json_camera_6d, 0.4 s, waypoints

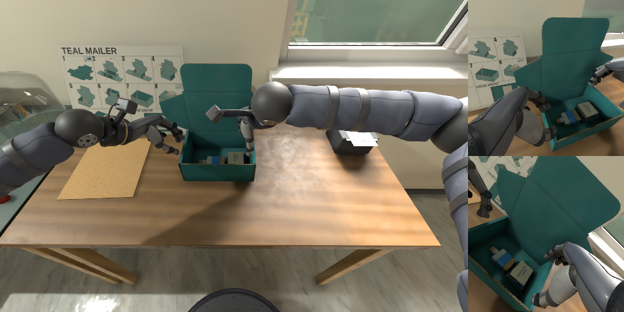R 34 -46 562, -1 64 77, -15 -76 63, 76, tips 15 1 124, 21 92 126, 4 92 125, -13 92 122, -28 94 108. L -160 -33 551, 59 53 61, -2 76 -65, 35, tips 15 -22 124, 24 -72 125, 7 -72 125, -10 -40 66, -21 -40 59. Base. Head 0 49. Camera 1298, 0 -66 -75
{"right": {"position": [0.034, -0.046, 0.562], "rotation": [-0.988, 0.111, -0.103, -0.152, -0.764, 0.627], "gripper": 0.076, "thumb": [0.015, 0.001, 0.124], "index": [0.021, 0.092, 0.126], "middle": [0.004, 0.092, 0.125], "ring": [-0.013, 0.092, 0.122], "little": [-0.028, 0.094, 0.108]}, "left": {"position": [-0.160, -0.033, 0.551], "rotation": [0.807, -0.375, -0.457, -0.015, 0.759, -0.651], "gripper": 0.035, "thumb": [0.015, -0.022, 0.124], "index": [0.024, -0.072, 0.125], "middle": [0.007, -0.072, 0.125], "ring": [-0.010, -0.040, 0.066], "little": [-0.021, -0.040, 0.059]}, "base": [0.000, 0.000, 0.000], "head": [0.000, 0.851]}

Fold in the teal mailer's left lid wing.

{"right": {"position": [-0.026, -0.021, 0.602], "rotation": [-1.000, -0.007, 0.002, 0.007, -0.775, 0.632], "gripper": 0.075, "thumb": [0.015, 0.001, 0.125], "index": [0.021, 0.092, 0.126], "middle": [0.004, 0.092, 0.125], "ring": [-0.013, 0.092, 0.122], "little": [-0.028, 0.094, 0.108]}, "left": {"position": [-0.244, -0.065, 0.567], "rotation": [0.569, -0.536, -0.624, -0.014, 0.752, -0.659], "gripper": 0.022, "thumb": [0.016, -0.033, 0.122], "index": [0.023, -0.067, 0.124], "middle": [0.006, -0.066, 0.124], "ring": [-0.010, -0.040, 0.066], "little": [-0.021, -0.040, 0.059]}, "base": [0.000, 0.000, 0.000], "head": [0.001, 0.851]}
